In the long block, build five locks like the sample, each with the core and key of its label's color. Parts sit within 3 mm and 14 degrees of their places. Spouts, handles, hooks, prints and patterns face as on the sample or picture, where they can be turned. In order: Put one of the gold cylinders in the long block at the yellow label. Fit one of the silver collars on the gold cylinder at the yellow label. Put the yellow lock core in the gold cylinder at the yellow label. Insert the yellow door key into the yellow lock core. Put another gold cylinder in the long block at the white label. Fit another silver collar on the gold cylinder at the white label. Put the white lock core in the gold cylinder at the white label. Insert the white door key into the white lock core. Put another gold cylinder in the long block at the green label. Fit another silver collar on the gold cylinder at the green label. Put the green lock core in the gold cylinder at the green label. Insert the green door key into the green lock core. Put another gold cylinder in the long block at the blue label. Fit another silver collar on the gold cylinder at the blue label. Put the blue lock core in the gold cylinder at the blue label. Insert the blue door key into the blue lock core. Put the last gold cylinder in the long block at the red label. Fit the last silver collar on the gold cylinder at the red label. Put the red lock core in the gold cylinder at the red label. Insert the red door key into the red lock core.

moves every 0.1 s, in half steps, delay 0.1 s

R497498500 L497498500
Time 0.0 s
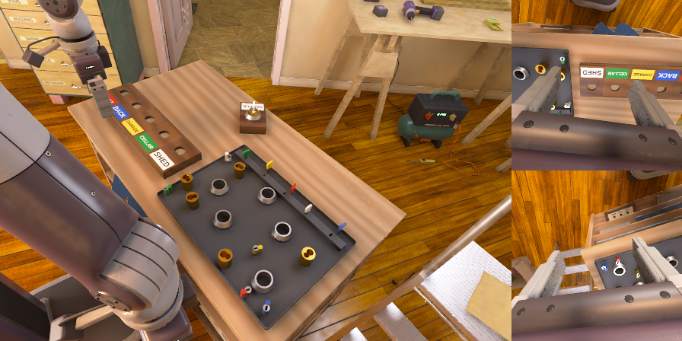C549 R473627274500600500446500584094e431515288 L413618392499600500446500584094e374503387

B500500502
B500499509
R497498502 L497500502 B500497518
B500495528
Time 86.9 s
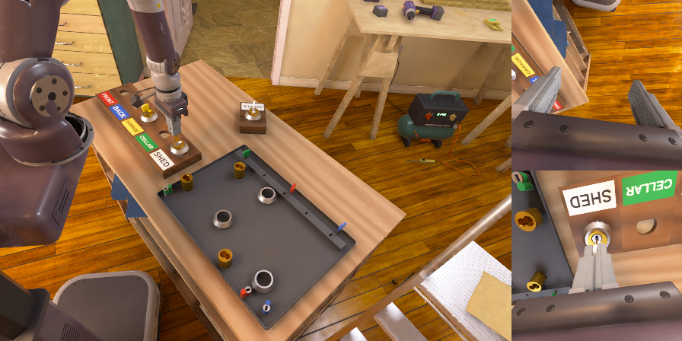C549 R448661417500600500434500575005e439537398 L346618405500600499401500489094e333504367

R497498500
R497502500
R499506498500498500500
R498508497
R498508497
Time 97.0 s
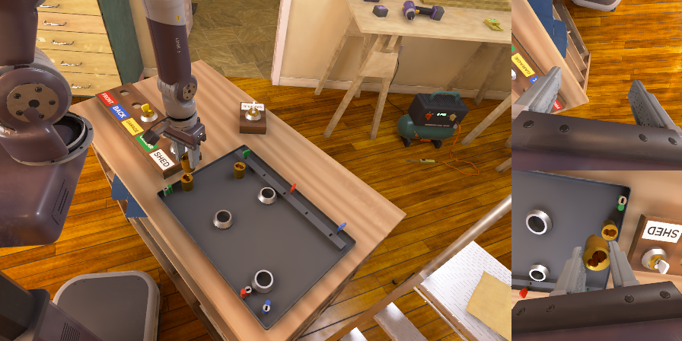C549 R461653384500600499413500549034e454527375 L346618405500600499401500489094e333504367

R441500600503468500500
R442500601503468500500
R442502598501466502500
R441502600501466502500
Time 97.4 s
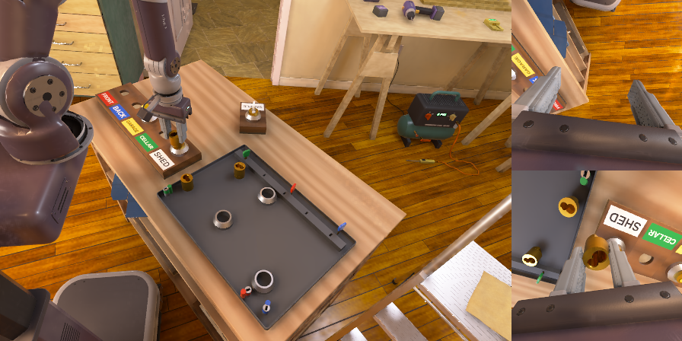C549 R450653406500600500404500527034e444527393 L346618406500600499401500489094e333504367

R442500601503468500500
R445506596503468500500
R452518588501470502500
R459536575500476500500
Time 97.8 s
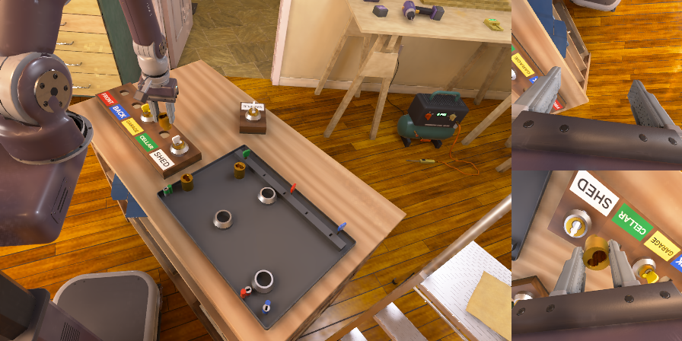C549 R439655426500600499400500504034e433531403 L346618405500600499401500489094e333504367

R469548557502482499500
R480548533503490500500
R490536513503496500500
R497520502
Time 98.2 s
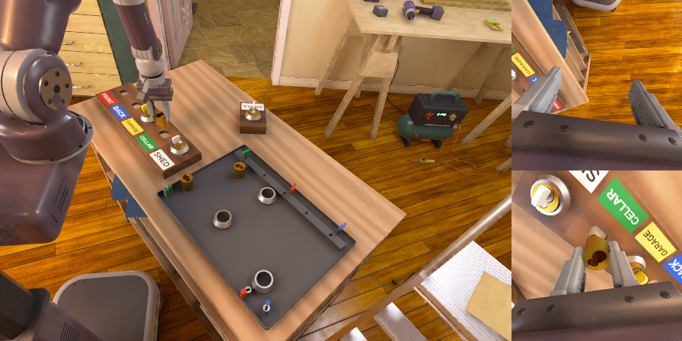C549 R434665436500600499400500493034e428542411 L346618406500600499401500489094e333504367

hold
hold
hold
R498510497
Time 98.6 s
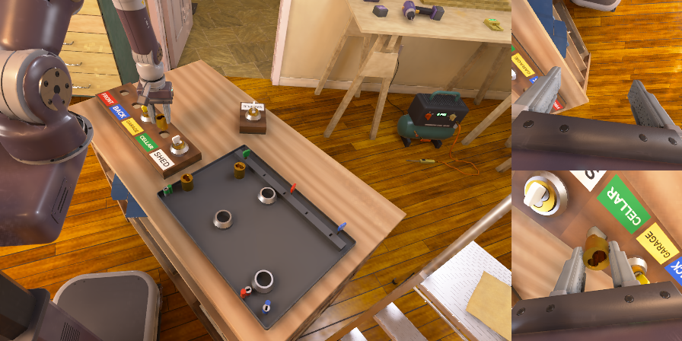C549 R433667436500600500400500493034e428544412 L346618405500600499401500489094e333504367

R498522497
R498528497500502500500
R499526498
R499522498
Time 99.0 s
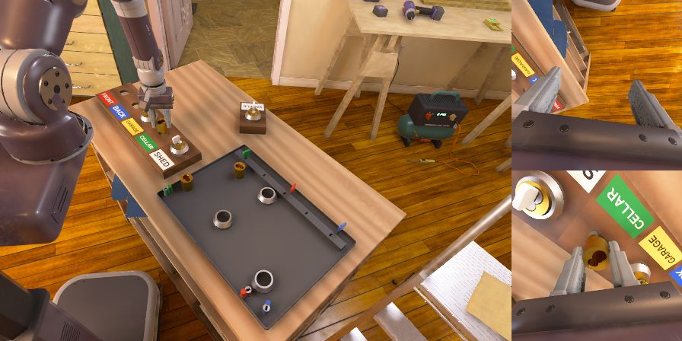C549 R433672436500600500400500494034e428548413 L346618405500600499401500489094e333504367

R499518498
R499516498
R499512498
R499506498
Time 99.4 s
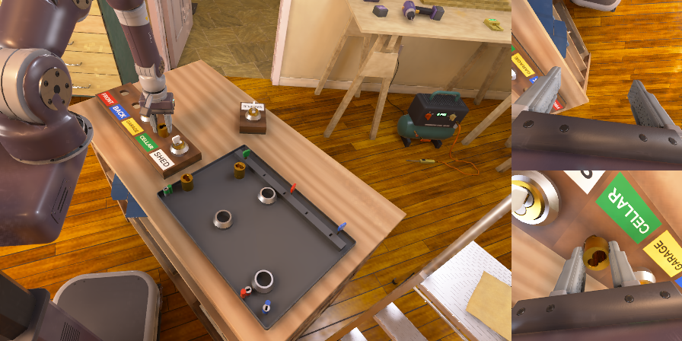C549 R433677436500600500400500494034e428553414 L346618405500600499401500489094e333504367

hold
hold
hold
R499498498
hold
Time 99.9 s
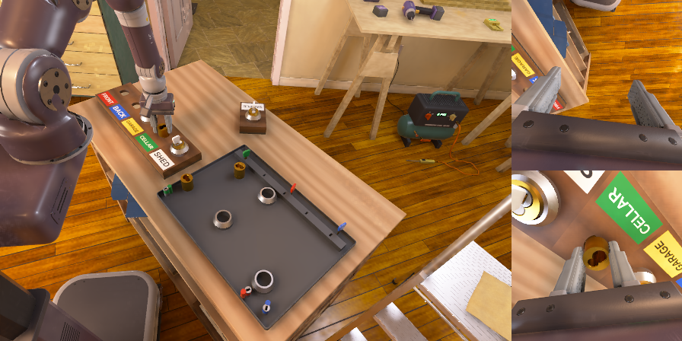C549 R433677436500600500400500494034e428553414 L346618405500600499401500489094e333504367

hold
hold
R499496498
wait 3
R499498498500500500511
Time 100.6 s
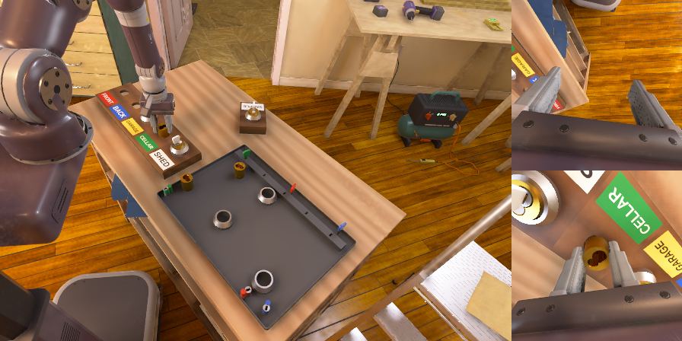C549 R433677436500600500400500494034e428553414 L346618405500600499401500489094e333504367

hold
hold
hold
R499496498
R499484498
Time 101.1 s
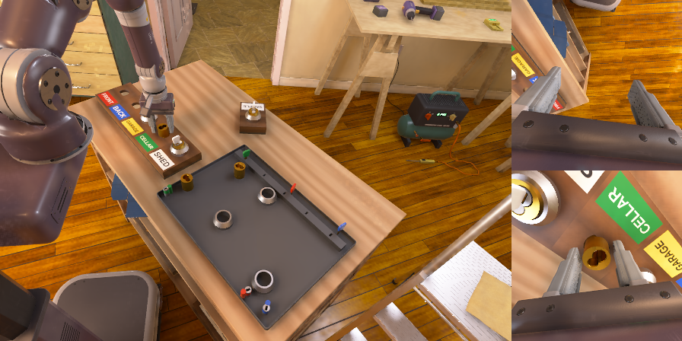C549 R433677436500600500400500494045e428553414 L346618405500600499401500489094e333504367

R501468494
R506444485
R516430472502502499503
R534436446502504499500
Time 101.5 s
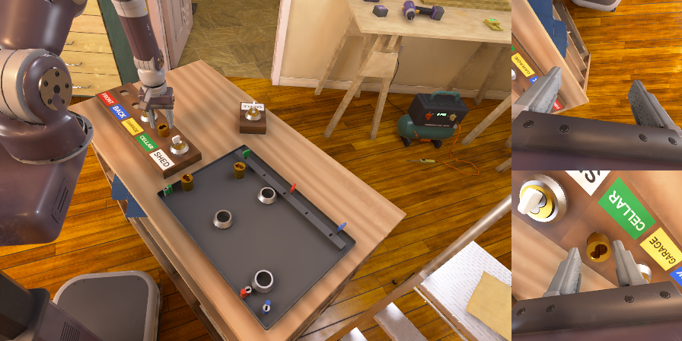C549 R434669435500600500400500494046e429547412 L346618406500600499401500489094e333504367

R551454422500506500500
R559474410498506501500
R561486406498506501503
R560494405499506498500
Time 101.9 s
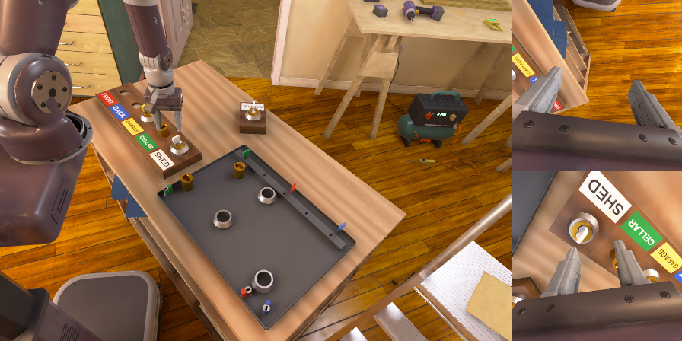C549 R445660419500600501400500498051e437536404 L346618405500600499401500489094e333504367

R560498405499506498500
R560498405497506500500
R561496406498506501504
R561496406500506500500
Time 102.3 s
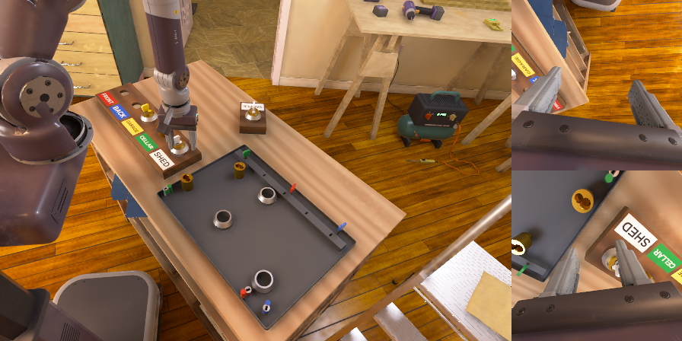C549 R457660400500600500400500502055e450534395 L346618405500600499401500489094e333504367

R564498407499506498500
R564496407499506498500
R564496407499506498504
R564496407499506498500
